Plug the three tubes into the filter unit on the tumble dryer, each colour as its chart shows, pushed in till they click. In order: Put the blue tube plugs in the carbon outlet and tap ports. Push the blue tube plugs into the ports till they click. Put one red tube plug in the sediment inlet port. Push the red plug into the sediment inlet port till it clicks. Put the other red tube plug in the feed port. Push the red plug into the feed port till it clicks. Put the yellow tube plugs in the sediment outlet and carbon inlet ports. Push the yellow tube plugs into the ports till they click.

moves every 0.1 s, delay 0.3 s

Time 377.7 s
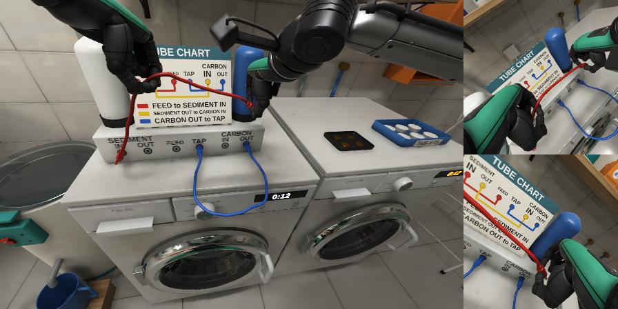C538 R516543342494598521486478597003t518533606i518558608m507544567r490540559l479540554e602518282 L471529320517599498485500401000t516460606i519450608m506455563r490457556l478458551e395508246

hold
Rm500501498r500501499l500501499
R501500498500500499500 L499500498500501500500t502492496i502508494
R502501495500498497500t501507496i501491495r500501499l500501499 L497504495500503502500i502509494
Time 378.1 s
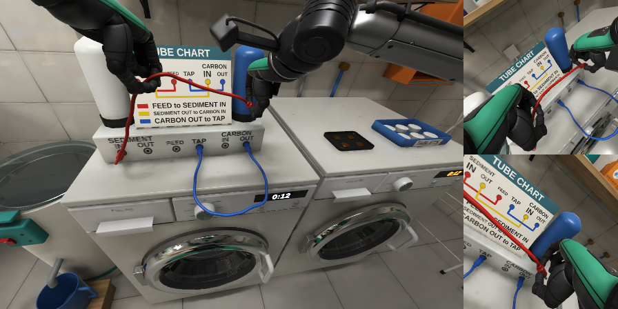C538 R516543342494598521486478597003t518533606i519558608m507544564r490541558l478540552e602518282 L471529320517599498485500401000t516460606i519450608m506455563r490457556l478458551e395508246

R504502491499496494500 L494511490501505503500
R507504486499494490500 L490518484502508505500
R508506482499491486500r499501499 L486525479502511507500
R507509479499490484500 L483529477503513509500
